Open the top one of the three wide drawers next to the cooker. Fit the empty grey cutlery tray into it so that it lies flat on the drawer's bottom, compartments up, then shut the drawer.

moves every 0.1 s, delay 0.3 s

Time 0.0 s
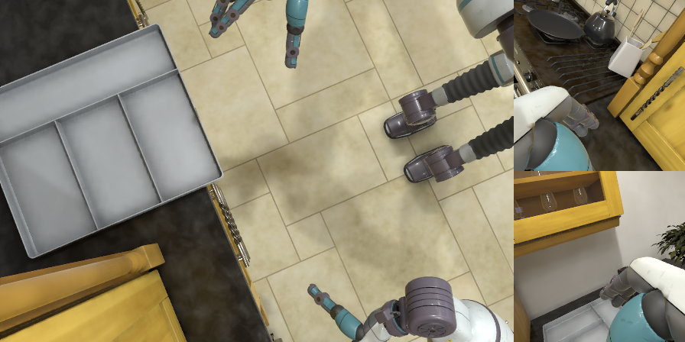C584 R502724331460565435409482537119t521486652i530630654m506630655e589694464 L528770201425561527512473595119t521513652i530370654m506370654e654794165

hold
R496506504498500501500t500503501i500497501m500496500 L500503503498501500500t500497501i500503501m500504500
R491516510496499502500t500507501i500493501m500493500 L499507508496501500500t500493501i500507501m500507500
R484527517494498503500t500510501i500490501m500490500 L497512513493502500500t500490501i500510501m500510500
R479535523491497503500t500511500i500489500m500489500e489564528 L495515518491503500500t500489500i500511500m500511500
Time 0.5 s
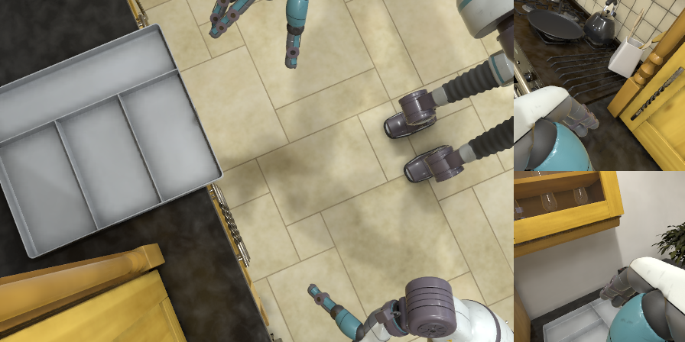C584 R502724331460565435409481537119t521486652i530630654m506630655e589694464 L528770200425561527512473595119t521513652i530370654m506370654e655794165

R478538523490497504500t500510500i500490500m500489500e491574528 L495517519490503500500t500490500i500510500m500511500
R480535520491498504500t500510500i500490500m500489500 L497515517490503500500t500490500i500510500m500511500
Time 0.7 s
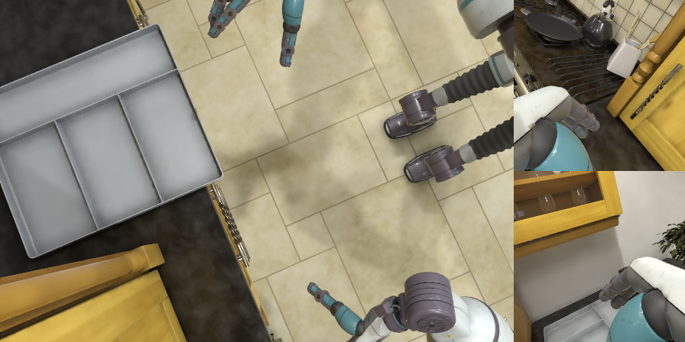C584 R500728333460561432409481537113t521491653i530624655m506625654e587699467 L529772202425561525513477596113t522509653i530376655m506375654e654795165

R481533518492498504500t500511500i500490500m500489500 L498515515491503500500t500489500i500510500m500511500
R479533517492498505500t500512500i500489500m500489500 L497515515491503500500t500488500i500511500m500511500
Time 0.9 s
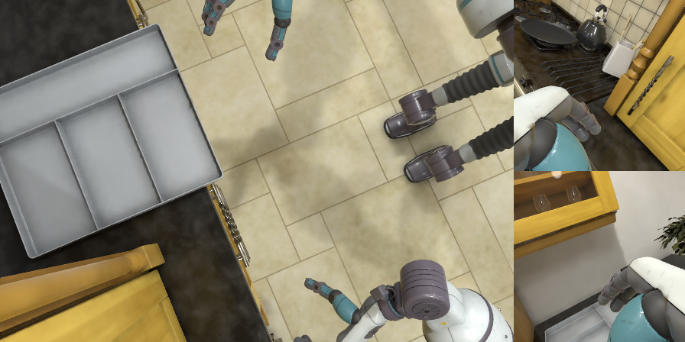C584 R495736339460555427409481536099t522498653i530617655m506618654e585713473 L527776206426563522516484597099t522502653i530383655m506382654e654796165

R475535516492498506500t500512500i500489500m500489500 L496516517491503500500t500488500i500511500m500511500
R471537517493498506500t500511500i500489500m500489500e504581502 L496517519490504500500t500489500i500511500m500511500e495505503
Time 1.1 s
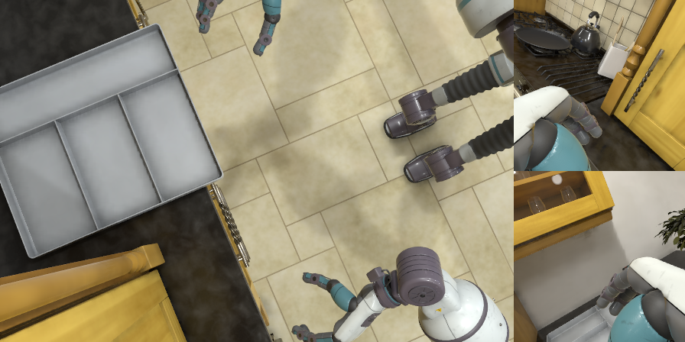C584 R490743343459550423409480535087t522504653i530611655m506612654e583729478 L527779210426565519518492598087t522496653i530389655m506389654e653798166

R468538516493498507500t500510500i500489500m500488500 L496519520489504500500t500490500i500511500m500512500e495506503
R465538514493498508500t500509500i500489500m500488500 L497520520489504500500t500491500i500511500m500512500e493508505
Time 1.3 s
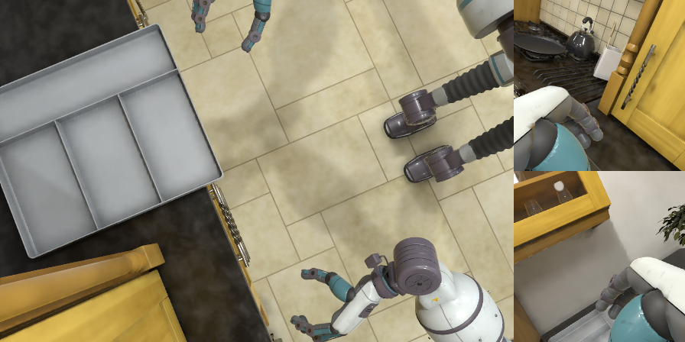C584 R486750346459543420409478535073t521511653i530604655m506605654e582749481 L527782213426566516520498598072t522489653i530396655m506395654e651799167

R462537511495498508500t500509500i500494500m500490500e501557488 L496520520489504500500t500491500i500506500m500505500e493510505
R459536507497498509500t500508500i500494500m500495500e494559482 L496520520489504500500t500493500i500505500m500505500e492509507
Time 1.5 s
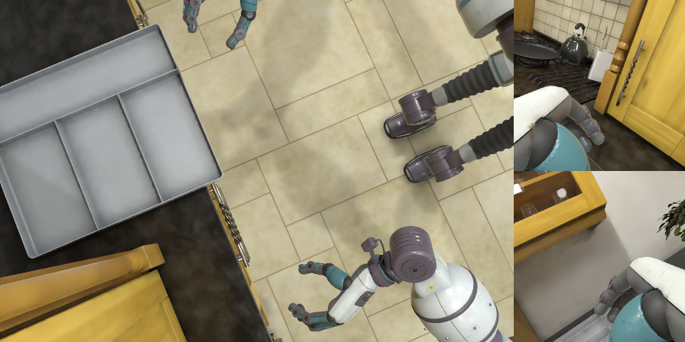C584 R479758350459538417409476534059t522518653i530597655m506598655e583766482 L526786217427567513523506597059t522482653i530403655m506402655e650800168

R456532501499499510500t500502500i500496500m500497500 L495520521489504500500t500498500e492510506
R454527494502499510500t500503500 L496520521489504501500t500502500m500501500e492511507
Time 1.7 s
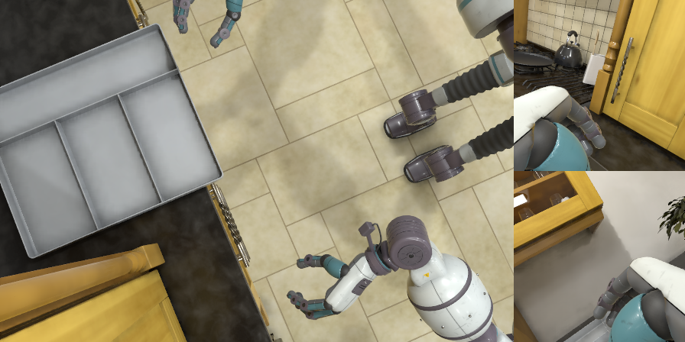C584 R471766353458532415410472534047t521523653i530590655m506590655e584778481 L525791222427568509526515596047t522477653i530410655m506410655e649802169

R453522488505500510500t500501500i500497500m500498500e474541465 L496520520489504501500t500496499i500505499m500502499e492510507
R453517482507501509500t500508498i500494498m500497499e470534462 L496520520489504500500t500499500i500501500m500501500
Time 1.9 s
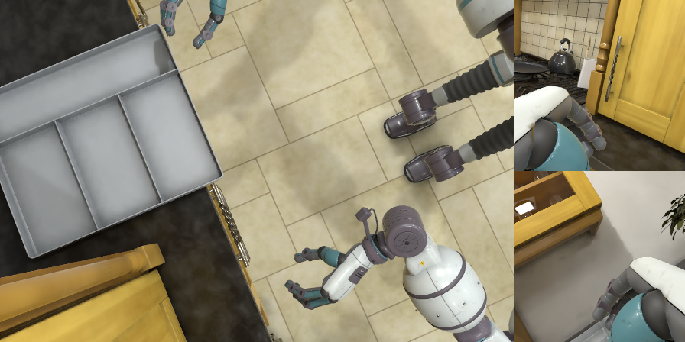C584 R462774354457528414412466533039t521528653i530588655m506587655e583790477 L524795226427568505528523593040t522472653i530412655m506411655e647804170

R454512477510502508500t500501500i500500499m500500499e466523461 L496520520488504500500t500498500i500501500
R455507474513503508500i500502500m500501500e464511462 L496520520488504500500i500498500
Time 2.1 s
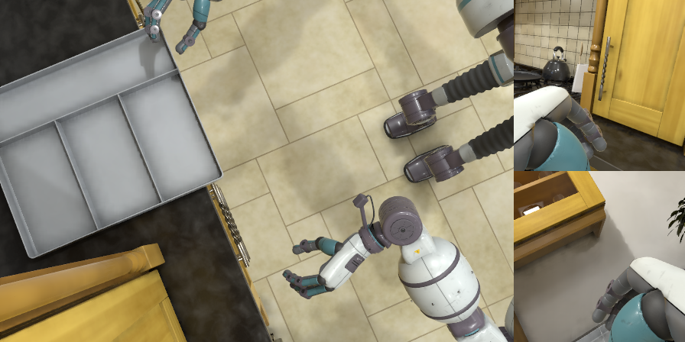C584 R452779352456527414414458530037t521528653i530586655m506586655e578800472 L524799230427568501531531590040t522473653i530413655m506412655e645806172

R457503472515504507500e463506461 L497520520489504500500
R460500470517504506500e463497463 L497520520489504500500
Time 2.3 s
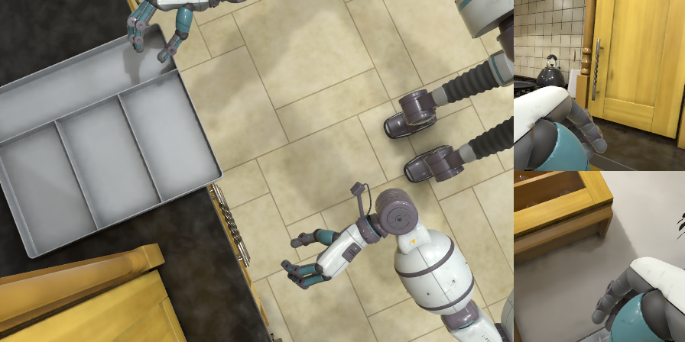C584 R442783348454530416417451528031t522532652i530582654m506584654e572807464 L523803235427568497533539586036t522471653i530415655m506413654e643809173

R464499469518504505500e464486467 L497521521489504500500
R467497470518504504500 L496520521489504500500
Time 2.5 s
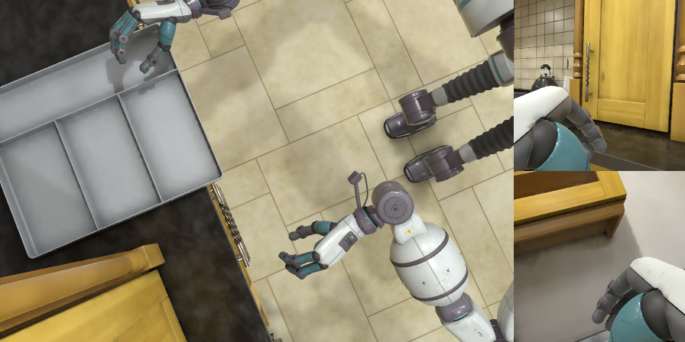C584 R432785342451536420421444524034t521531653i530585654m506585654e564809456 L522808239426567493535547581037t522471653i530414655m506413654e641811175

R470497471519504502500 L496520520489505500500
R473498471519504501500 L497520520489505500500
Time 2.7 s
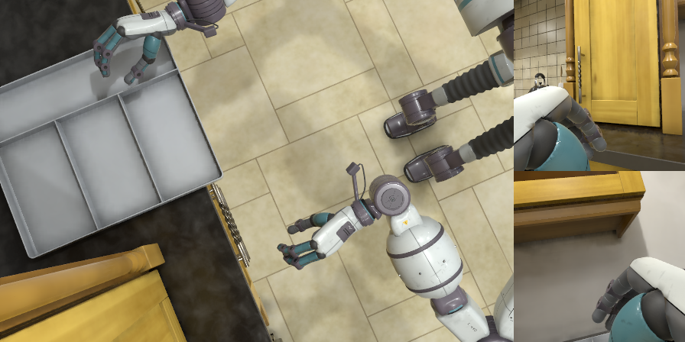C584 R423786336448544427423438518035t521530653i530586655m506586654e555809448 L521812243426566489537554576037t522471653i530413654m506414654e638813177

R475497473519504501500 L497521520489504500500e491508508
R477499474519504500500 L496521521489504500500e489507508
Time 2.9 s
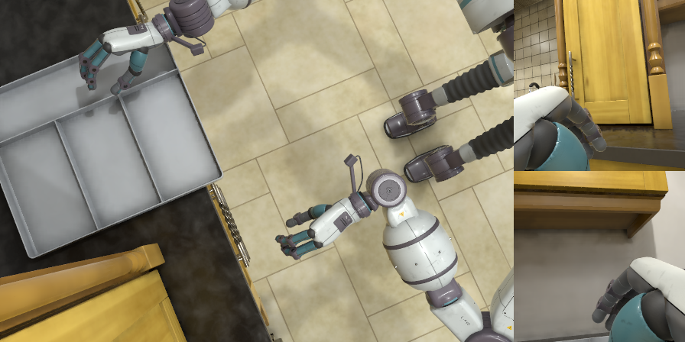C584 R418786331446550432425435513035t521530653i530586655m506586654e548805441 L521815247426565486539559571037t522471653i530413654m506414654e636815179

R478500475519504499500 L496520520489504500500e490507508
R480501476519504498500 L496520519489504500500e491507509
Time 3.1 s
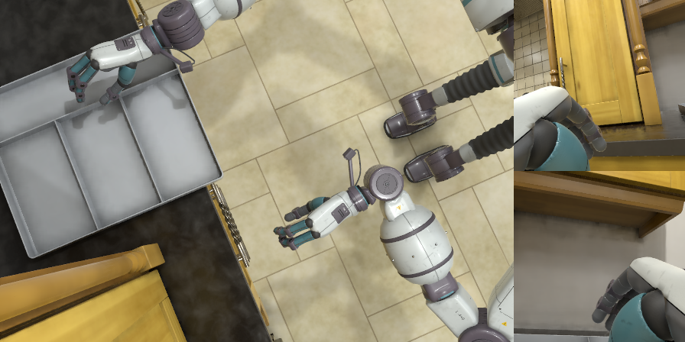C584 R410787323444561444425434503035t521530653i530586655m506586654e541800434 L520821252425564483541566562037t522471653i530413654m506414654e635817181

R482501478519504497500 L494519516490504500500e492506508
R483503480519503496500 L492518512491504500500e493504506
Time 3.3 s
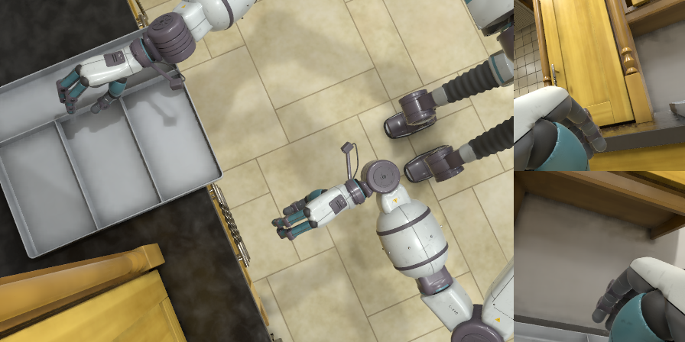C584 R405788317443568454425434495035t521530653i530586655m506586654e535796427 L519825256424562479543572555037t522471653i530413654m506414654e632819183

R484506481519503496500 L489517506491504500500e495501503
R485507482518503496500 L485515499492503500500e495498501
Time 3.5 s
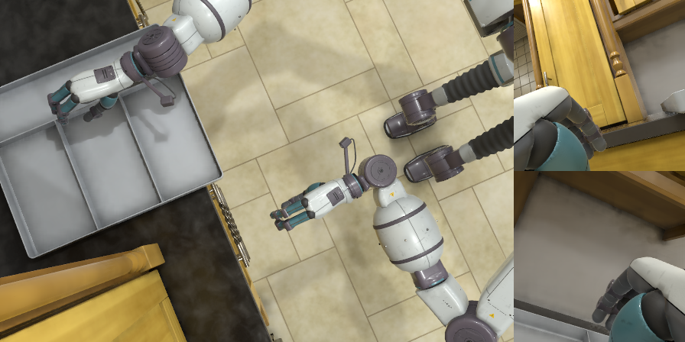C584 R401789312443575466424437488035t521530653i530586655m506586654e530791419 L518829260423559476544576548037t522471653i530413654m506414654e630821185

R486509482518503495500 L482514495493503500500e495496500
R487510484518504494500 L480513493494503500500e496495499
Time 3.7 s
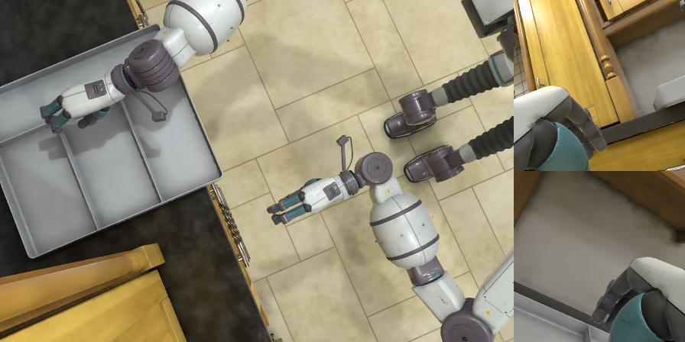C584 R397790308445581477421441481035t521530653i530586655m506586654e525786411 L516833263422557474545579541037t522471653i530413654m506414654e628822187

R488512486518503494500 L480512491494503500500e496495500
R489514488518503493500 L480513491494502500500e495496500
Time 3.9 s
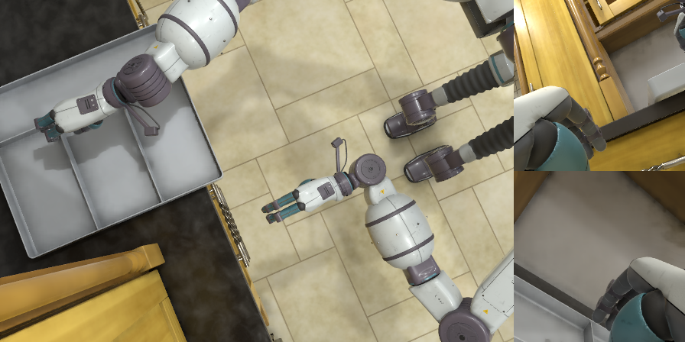C584 R394793305448585489419447475035t521530653i530586655m506586654e522782403 L513836262422555472545582535037t522471653i530413654m506414654e627821187

R490516489518503492500 L480514492493502500500e495497500
R492515490516502493500 L482512492494503500500e495497500
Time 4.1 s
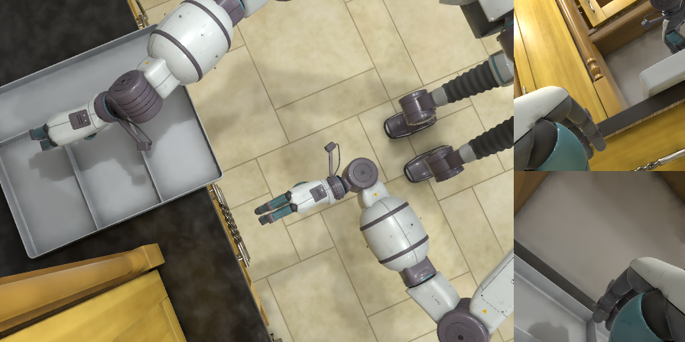C584 R392795301452588502416455470035t521530653i530586655m506586654e519778393 L508839260421554470546584530037t522471653i530413654m506414654e626821188

R493512493512502494500 L486509493496502500500e497497499
R496508497508502496500 L491506495497501500500
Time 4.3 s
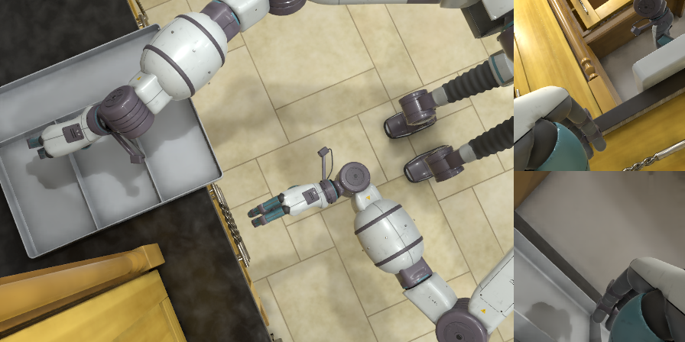C584 R389799299458589515413464466035t521530653i530586655m506586654e517774383 L504842259420552469546585525037t522471653i530413654m506414654e625820188

R498502499
hold
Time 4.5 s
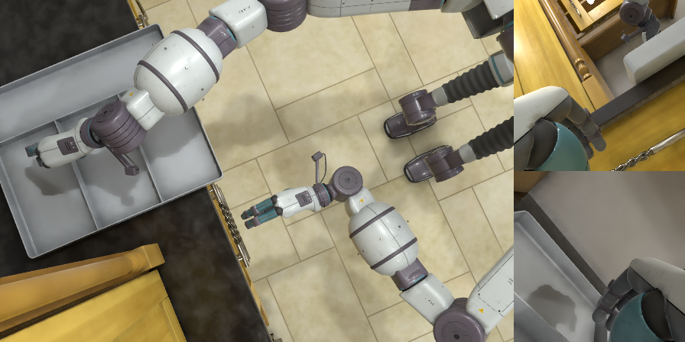C584 R388803297463589525411473464035t521530653i530586655m506586654e517771373 L500845257420550468546586521037t522471653i530413654m506414654e624819188

R500500501500500500500
L500500500
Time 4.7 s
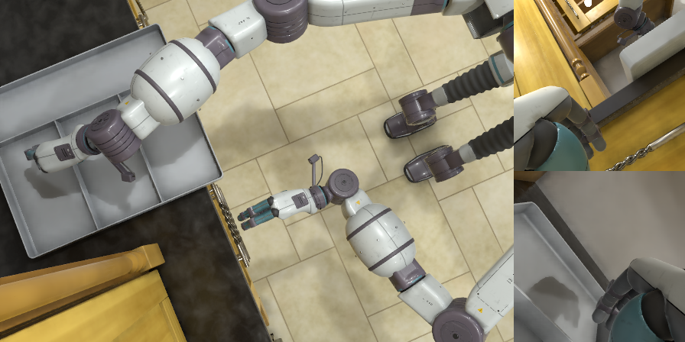C584 R387804297465589529410477463035t521530653i530586655m506586654e517769366 L498845256420550467546587519037t522471653i530413654m506414654e623819188

R501503500 L496500500
R502507501 L490500500
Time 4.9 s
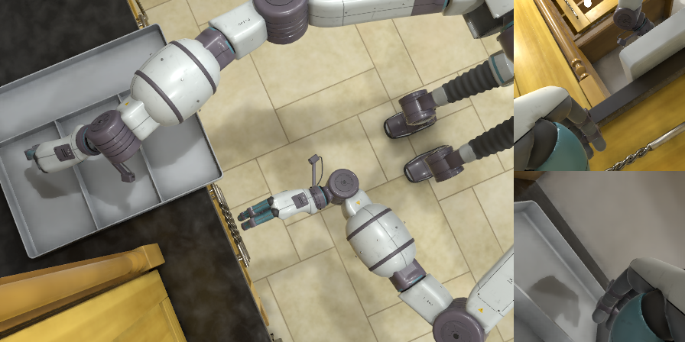C584 R387804297466589530410477464035t521530653i530586655m506586654e517769365 L498845256420550467546587519037t522471653i530413654m506414654e623819188

R502512501 L484502500
R501517501 L479505498e488498506
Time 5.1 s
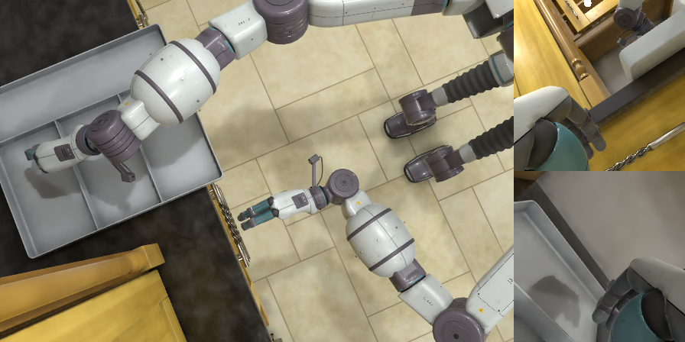C584 R387804297466589530410477463035t521530653i530586655m506586654e517769365 L498846256420550467546587519037t522471653i530413654m506414654e623819188

R501519501t500503500i500497500m500497500 L479507496t500497500i500502500m500503500
R500519501t500505500i500495500m500495500 L482509494i500501500m500501500
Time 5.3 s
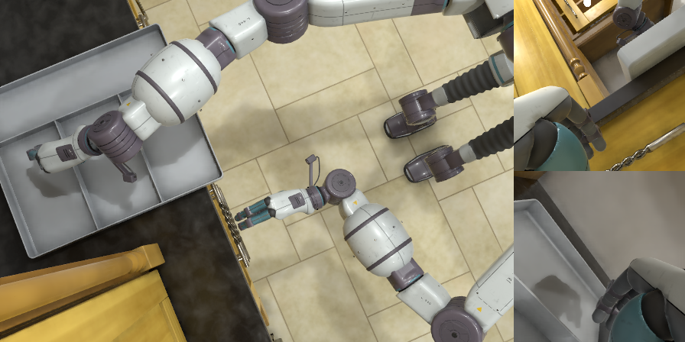C584 R388805297466589530410477463035t521530653i530586655m506586654e517770366 L496845256420550467546587519037t522471653i530413654m506414654e622819189

R501516500t500502500i500498500m500499500 L486509494t501487497i500508498m500504498
R501512500t500508498i500496499m500498499 L489506495t500499500i500502500m500502500
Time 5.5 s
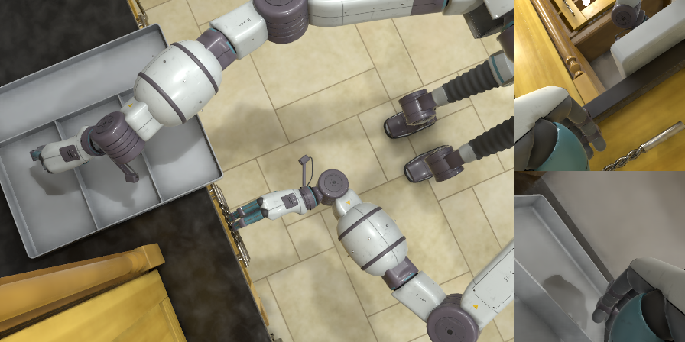C584 R388810297466589530410477464035t521530653i530586655m506586654e517772366 L490847256420550467546587519037t522471653i530413654m506414654e619819191

R500507500t499500500i500499500m500499500 L493504497t500495499i500503500m500502500
Rt501502500i500498500m500499500 L497502499t501489497i500507498m500504499
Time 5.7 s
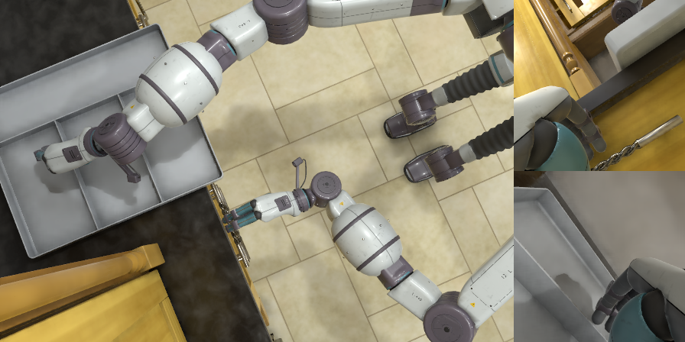C584 R388813297466589530410477464031t522532653i530583655m506583654e517774367 L487849255420550467546587519034t522469653i530415654m506415654e618819192

Rt502509498i500493498m500497499 Lt500503500i500499500m500499500
Rt504519495i500486496m500493498 Lt499505502m500499501
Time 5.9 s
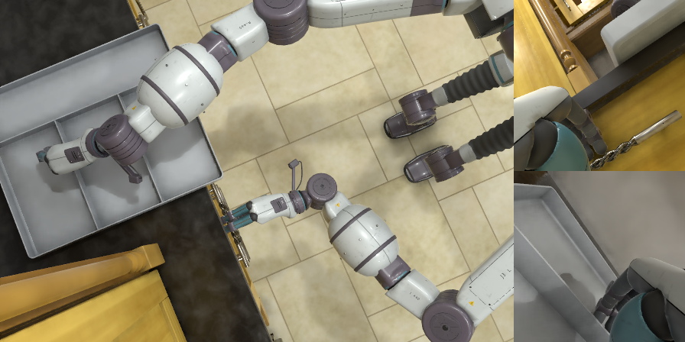C584 R389815297466589530410477463028t521535653i530582654m506583654e518775367 L485850254420550467546587519025t522463652i530419653m506417653e617820193

Rt504520494i500487496m500493498 Lt499506503i500497502m500501501
Rt504523491i500485495m500491497 Lt499499501i500502501m500504500
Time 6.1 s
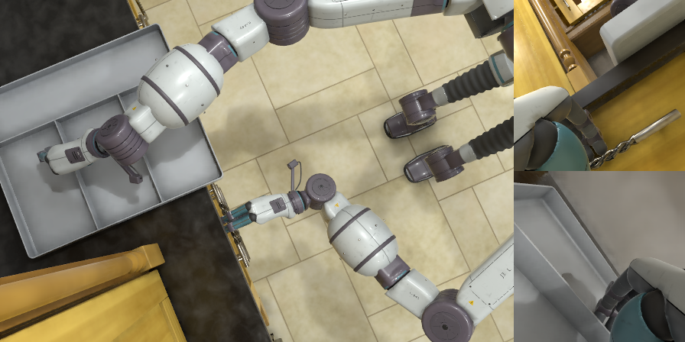C584 R389815297466589530410477463024t519537652i530580654m506582654e518775366 L484850254420550467546587519018t522459651i530422653m506419653e617820193

Rt502515494 Lt500495500m500505500
Rt502515494i499488496m500494498 Lt500494500i500505500m500504500
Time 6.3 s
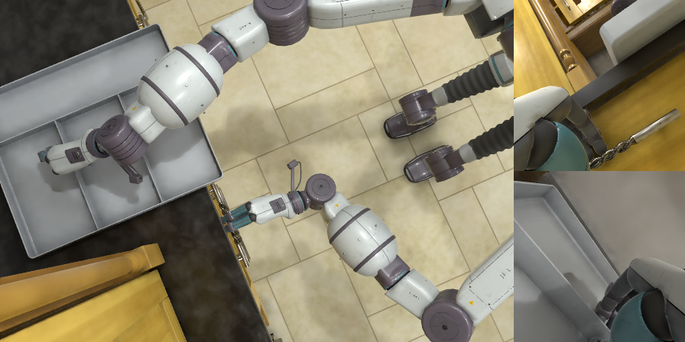C584 R388816297466589530410478463006t522548650i530571652m506577653e518776366 L484851254420550467546587519027t522465653i530418654m506417654e617820193

Rt502516494i499487496 Li500505500m500504500
Rt502518493i499486495m501494499 Lt500496500i500505500m500505500
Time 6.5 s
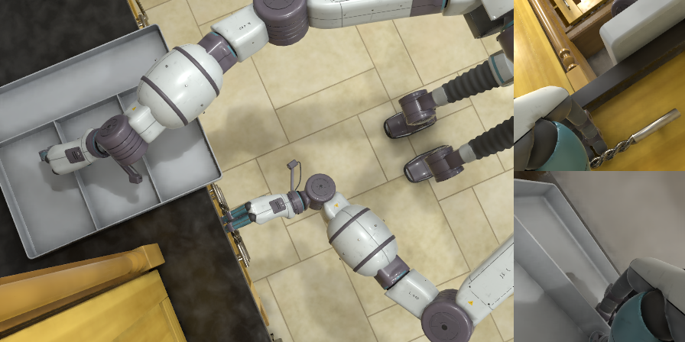C584 R388817297466589530410478464000t523552648i530569651m506573651e518776367 L484851254420550467546587519024t521464653i530419655m506420654e617820193

Rt503520492i500485494m501493498 Lt500496500i500505500m500505500
Rt503521491i500483493m501492498 Lt500495500i500505500m500505500
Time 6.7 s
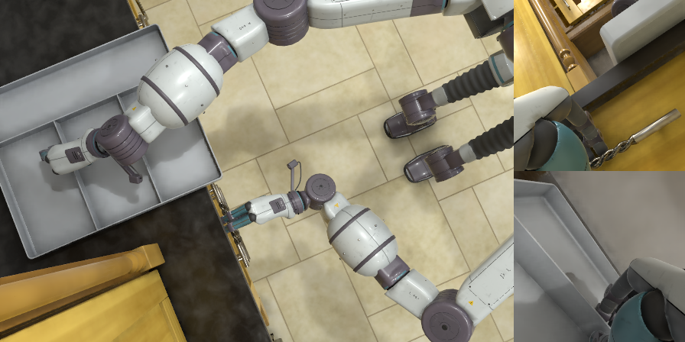C584 R388817297466589530410477464000t522552649i530569652m506573651e518776367 L484851254420550467546587519018t522461653i530422655m506423654e617820193

Rt503522491 Li500501500m500499500
Ri499482493m500492497 L500501500t500495500
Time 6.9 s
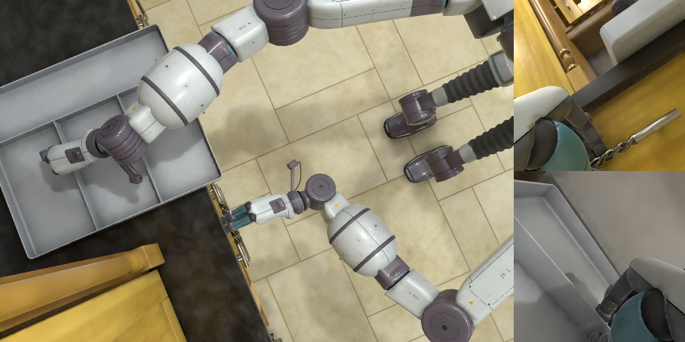C584 R388816297466589530410477464000t522552649i529569652m506572652e518776367 L484850254420550467546587519013t522458653i530425655m506425654e617820193

Rm500491497 Lt500495500
Rt502523489i498481492 Lt500495500
